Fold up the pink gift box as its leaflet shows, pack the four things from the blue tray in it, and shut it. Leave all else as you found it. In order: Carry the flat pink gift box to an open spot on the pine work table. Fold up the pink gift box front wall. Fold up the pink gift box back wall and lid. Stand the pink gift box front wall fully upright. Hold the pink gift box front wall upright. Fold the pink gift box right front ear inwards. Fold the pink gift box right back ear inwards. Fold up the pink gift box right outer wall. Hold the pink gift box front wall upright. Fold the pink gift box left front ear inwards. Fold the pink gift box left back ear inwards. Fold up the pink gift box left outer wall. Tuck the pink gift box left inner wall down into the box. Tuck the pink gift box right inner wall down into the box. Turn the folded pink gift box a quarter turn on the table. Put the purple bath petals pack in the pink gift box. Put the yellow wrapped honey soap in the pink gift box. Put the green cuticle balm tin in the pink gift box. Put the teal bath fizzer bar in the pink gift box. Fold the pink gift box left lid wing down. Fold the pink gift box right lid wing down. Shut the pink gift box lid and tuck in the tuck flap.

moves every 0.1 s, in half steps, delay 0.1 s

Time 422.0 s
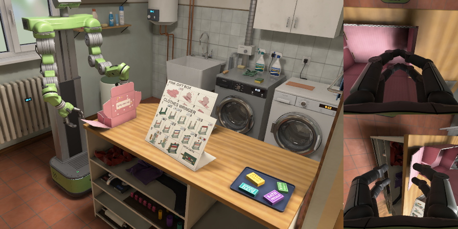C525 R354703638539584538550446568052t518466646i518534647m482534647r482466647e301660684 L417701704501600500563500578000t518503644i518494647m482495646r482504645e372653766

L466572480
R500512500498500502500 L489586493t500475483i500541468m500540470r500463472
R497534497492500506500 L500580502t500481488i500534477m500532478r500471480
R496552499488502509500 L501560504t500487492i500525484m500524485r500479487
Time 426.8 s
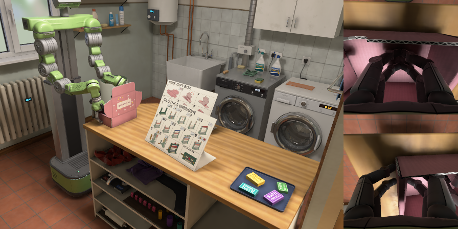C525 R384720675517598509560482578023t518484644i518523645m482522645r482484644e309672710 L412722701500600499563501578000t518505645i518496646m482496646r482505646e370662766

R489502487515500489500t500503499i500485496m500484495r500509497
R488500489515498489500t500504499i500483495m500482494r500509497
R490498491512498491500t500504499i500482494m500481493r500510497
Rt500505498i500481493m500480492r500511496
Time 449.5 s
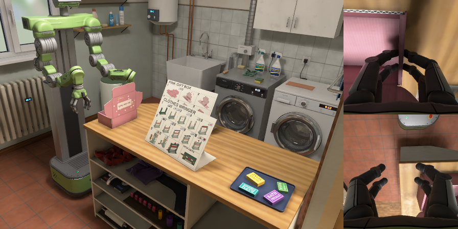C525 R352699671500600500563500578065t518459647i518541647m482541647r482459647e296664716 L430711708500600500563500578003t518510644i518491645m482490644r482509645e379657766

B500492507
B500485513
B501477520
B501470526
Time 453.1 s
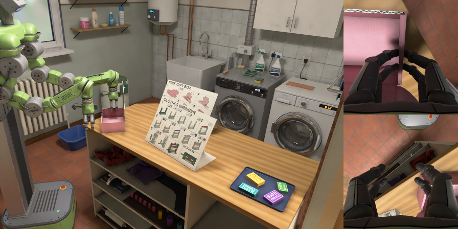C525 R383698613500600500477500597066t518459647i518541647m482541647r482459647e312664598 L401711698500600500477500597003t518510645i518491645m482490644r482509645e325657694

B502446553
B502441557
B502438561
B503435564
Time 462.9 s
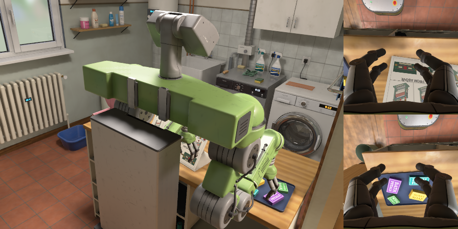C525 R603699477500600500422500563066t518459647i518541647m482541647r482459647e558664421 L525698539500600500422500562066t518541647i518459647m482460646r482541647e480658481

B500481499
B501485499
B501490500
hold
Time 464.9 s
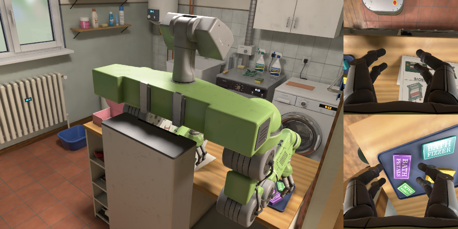C525 R625707495499600500441500581074t518455647i518545647m482545647r482455647e579660436 L532698535500600500422500563066t518541647i518459647m482460646r482541647e485658477

R498498500
hold
hold
hold
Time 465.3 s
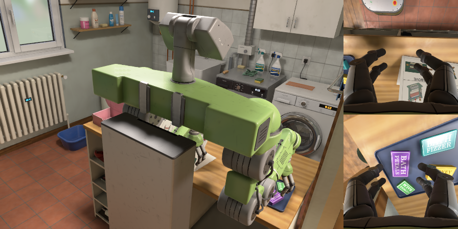C525 R625707496500600500442500581075t518455647i518545647m482545647r482455647e579660436 L531698535500600500422500563066t518541647i518459647m482460646r482541647e485658477

R500524498500502500500
R499548496500504500500
R499554496
R498546498
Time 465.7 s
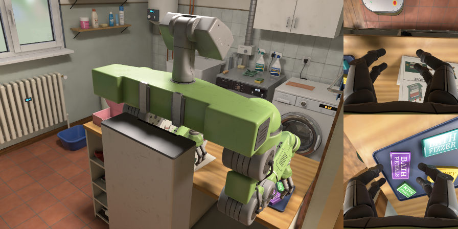C525 R626712496500600500443500582075t518455647i518545647m482545647r482455647e579662436 L531698535500600500422500563066t518541647i518459647m482460646r482541647e485658477

R498540500
R498536498
R498520498
R498506498t500503500i500498500m500498500r500503500
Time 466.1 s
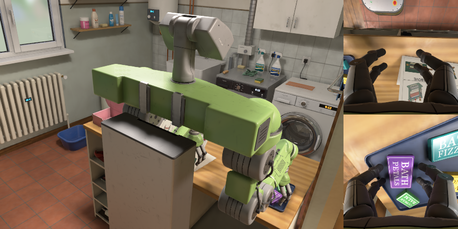C525 R626721496500600500443500582075t518455647i518546647m482546647r482455647e578666435 L531698535500600500422500563066t518541647i518459647m482460646r482541647e485658477

Rt500508500i500492500m500493500r500508500
Rt500512500i500488500m500489500r500512500
Rt500512500i500488500m500489500r500512500
R498504498t500505500i500488500m500488500r500512500
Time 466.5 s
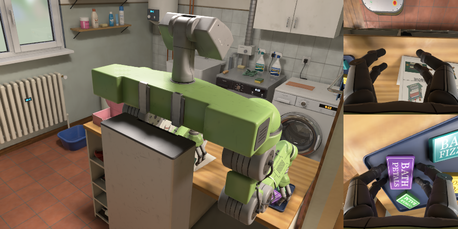C525 R626721496500600501443500582058t518465647i518538647m482539647r482462647e578666435 L531698535500600500422500563066t518541647i518459647m482460646r482541647e485658477

Rt500505500i500495500m500495500r500505500
Rt500502500i500499500m500499500r500501500
Rt500506499i500494499m500494499r500506499
Rt500509498i500488498m500488498r500511498
Rt500511497i500484497m500485497r500514497
hold
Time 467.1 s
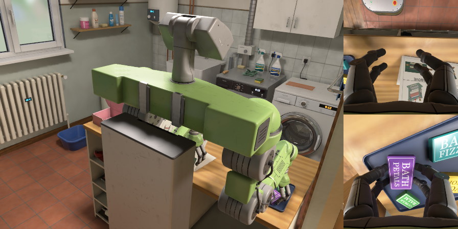C525 R626721496500600501443499582050t518469647i518535647m482534647r482467646e578666435 L531698535500600500422500563066t518541647i518459647m482460646r482541647e485658477

Ri500485497
R499500496m500486497 L505500497500498500500
R499480496t500509498 L528502496500488500500
R499454496 L559504493500476498500t500501500i500499500m500498500r500501500
R494430490500498500500 L591506490501462496500
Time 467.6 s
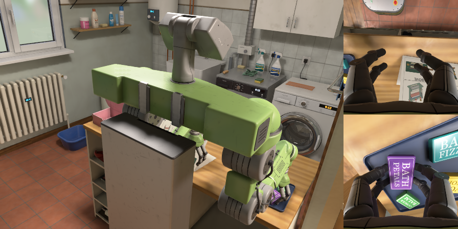C525 R625720496500600500443500582049t518469646i518535647m482533647r482468646e578666435 L533699535500600500420500560066t518541647i518459647m482460646r482541647e486658478

R485424476500492500500 L611510488499452496500t500501500i500498500r500501500
R466434449500482500500e475490466 L624510485499448496500i500499500
R449450425498474500500 L629510484501446496500t500501500i500499500r500501500
R443462415498472502500 L631510485501444494500i500499500
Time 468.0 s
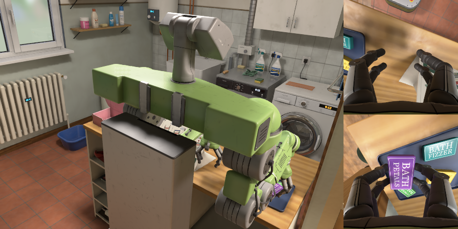C525 R621705489501600501436500577049t518469646i518535647m482533647r482468646e573662428 L559701532501600500404502528068t518542647i518458647m482458646r482542647e501654485

R444470420498474502500 L631510485501444494500t500501500m500499500r500502500
R455478434498478502500e457476445 L633510485499444494500t500501500i500499500r500501500e550488515
R466484451500482502500 L632512487499444494500t500501500i500499500m500498500r500501500e595478524
R481490473500490502500 L630512488499446494500i500499500r500501500e598466522
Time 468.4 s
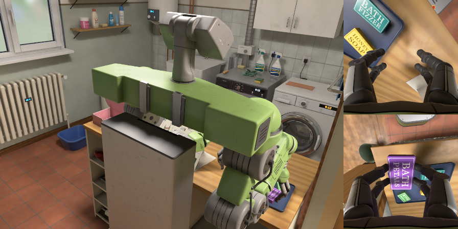C525 R611699474501600501424500565049t518469646i518535647m482533647r482468646e563659416 L586704529504600501401504488070t518543647i518457647m482458646r482543647e520649491

R492498490498496502500 L622510489501450494500
L598506492501458494500
L571504494501468496500
L538502496501482496500
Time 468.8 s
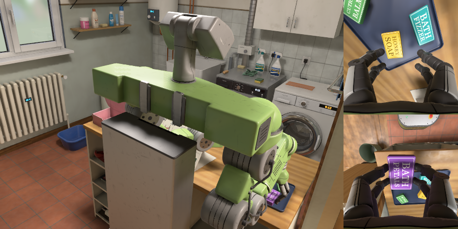C525 R610699472500600500422500563049t518469646i518535647m482533647r482468646e563659415 L609706528505600502410505457071t518543647i518457647m482456646r482543647e537640494

hold
hold
hold
hold
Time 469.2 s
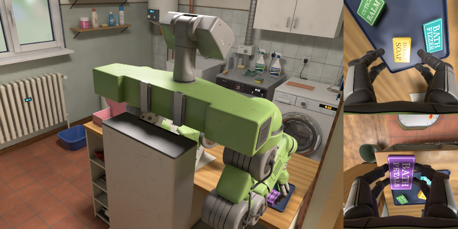C525 R610699472500600500422500563049t518469646i518535647m482533647r482468646e563659415 L612706527506600503412506452071t518543647i518457647m482456646r482543647e538639494

L498500500
L497512497500496502500
L495536493496492507500
L494552492495490511500
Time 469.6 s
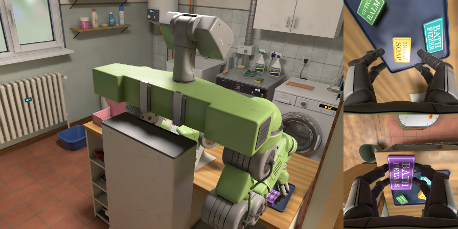C525 R610699472500600500422500563049t518469646i518535647m482533647r482468646e563659415 L612708527505600503413505450071t518543647i518457647m482456646r482543647e540639494

L495550495496492507500
L497544497
L498540500
Re502498502 L496528499e503522503
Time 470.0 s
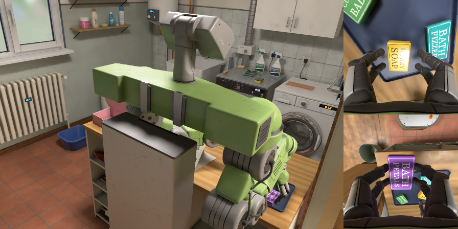C525 R610699472500600500422500563049t518469646i518535647m482533647r482468646e563659415 L612718526499600500415500447071t518543647i518457647m482456646r482543647e543639495

Re502496502 L496512499e500520502
Lt500494500i500506500m500506500r500494500
Lt500489500i500511500m500512500r500488500
Lt500488500i500512500m500512500r500488500
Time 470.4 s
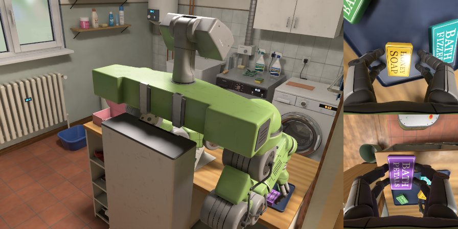C525 R610699472500600500422500563049t518469646i518535647m482533647r482468646e563659415 L612721526500600500415500447069t518542647i518458646m482457646r482544646e543642496

Lt500490500i500511500m500511500r500488500
Lt500495500i500505500m500497500r500495500
Lt500500499i500499500r500499500
Lt500496499i500505499m500506499r500496499
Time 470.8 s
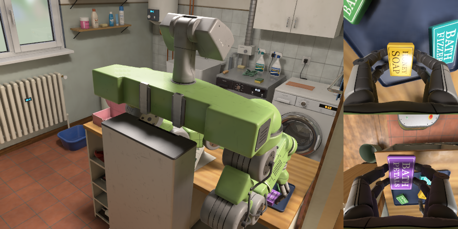C525 R610699472500600500422500563049t518469646i518535647m482533647r482468646e563659415 L612721526500600500415500447049t518532647i518467647m482466646r482533647e543642496

Lt500492498i500512498m500514498r500491498
R498498500 Lt500489498i500516497m500517497r500487498
Lm500513498r500487498
hold
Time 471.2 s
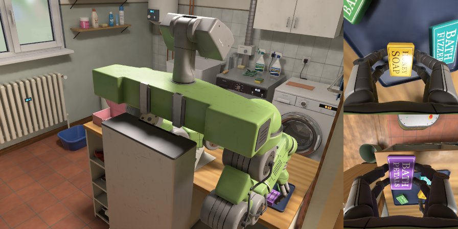C525 R610699472500600500422500563049t518469646i518535647m482533647r482468646e563659415 L612721526500600500415500447047t518531647i518468646m482468646r482532646e543642496

Li500514497
L494488499
L494460499
L485432501500506500500
L462420504500516500500
L425434506500530500500e439522490
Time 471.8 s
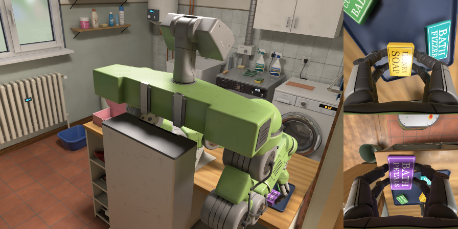C525 R610699472500600500422500563049t518469646i518535647m482533647r482468646e563659415 L611714526500600500415500448047t518531647i518468646m482468646r482532646e541641495

L391456510500546502500e413546486
Re502500502 L370478512500556502500e401550484
L363486514500560502500
L363486514500560502500
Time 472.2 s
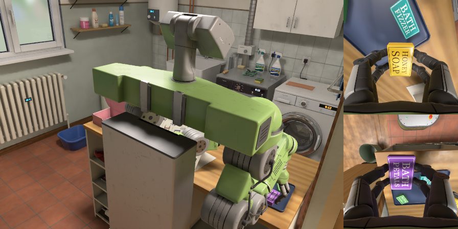C525 R610699472500600500422500563049t518469646i518535647m482533647r482468646e563658415 L589704528501600501402501480047t518531647i518468646m482468646r482532646e518651490

L365486515499560504500
L366486513499560504500
L366486513499560504500
L368488513500558502500
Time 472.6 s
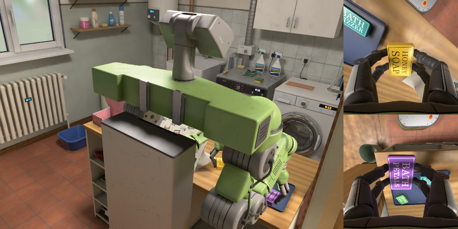C525 R610699472500600500422500563049t518469646i518535647m482533647r482468646e563658415 L561701531501600501402501522047t518531647i518468646m482468646r482532646e499656484

L374488512500554502500
L389488510499548504500e448516474
L412490509499540504500
L441494505499528504500
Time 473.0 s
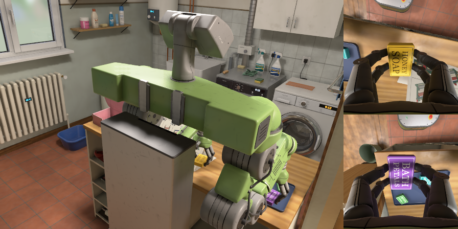C525 R609698472500600500422500563049t518469646i518535647m482533647r482468646e563659415 L539699533501600500415501553047t518531647i518468646m482468646r482532646e489659479

L473496502
L492500500
hold
hold
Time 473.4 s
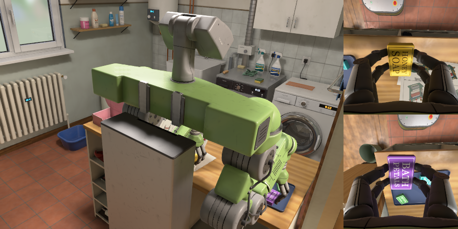C525 R610699472500600500422500563049t518469646i518535647m482533647r482468646e563659415 L532698535500600500422500563047t518531647i518468646m482468646r482532646e486660477

L498498498 B500501500
B500504500
B500509500
B500514500
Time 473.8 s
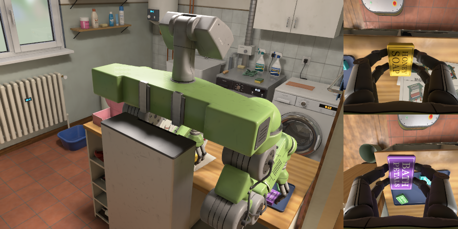C525 R609699472500600500422500563049t518469646i518535647m482533647r482468646e562659415 L532698535499600500422500563047t518531647i518468646m482468646r482532646e486659478

B499519501
B499523501
L494498501500500498500 B499527501
L496498499 B500532501
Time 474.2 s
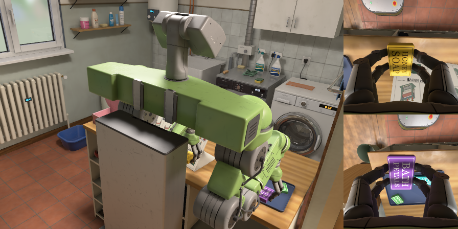C525 R604699477500600500422500563049t518469646i518535647m482533647r482468646e557659420 L526699539499600500422499562047t518531647i518468646m482468646r482532646e480659482

B499536501
B499540501
B499544501
B499548501
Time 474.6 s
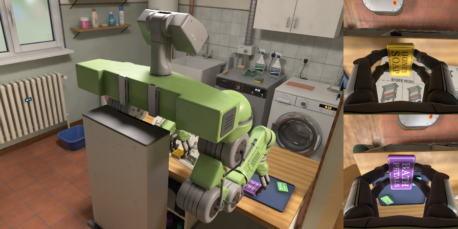C525 R590699487500600500422500562049t518469646i518535647m482533647r482468646e541659432 L512698549500600500422500562047t518531647i518468646m482468646r482532646e464660494

B499551501
B499554502
B499558502
B498560502
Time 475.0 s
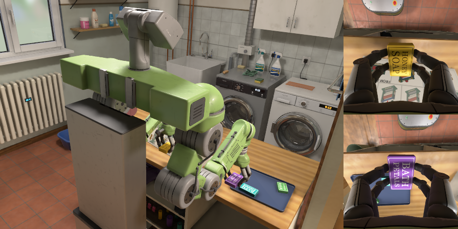C525 R572699501500600500422500562049t518469646i518535647m482533647r482468646e524659446 L494698563500600500421500562047t518531647i518468646m482468646r482532646e446660507

B498563501
B498565502
B499567502
B499569502
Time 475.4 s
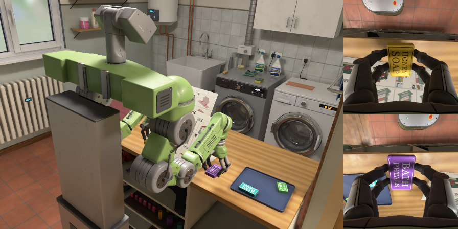C525 R554699515500600500421500562049t518469646i518535647m482533647r482468646e508659458 L475698576500600500421500562047t518531647i518468646m482468646r482532646e430660519

B499570502
B498571502
Lm500513497 B498572502
B498573502
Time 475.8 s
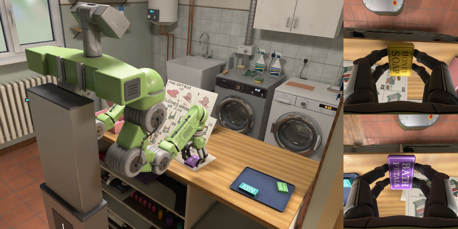C525 R527699536500600500421500561049t518469646i518535647m482533647r482468646e478659480 L448699597500600500421500561047t518531647i518468646m482468646r482532646e400660540

B498573502
B498572502
B498571502
B499571502
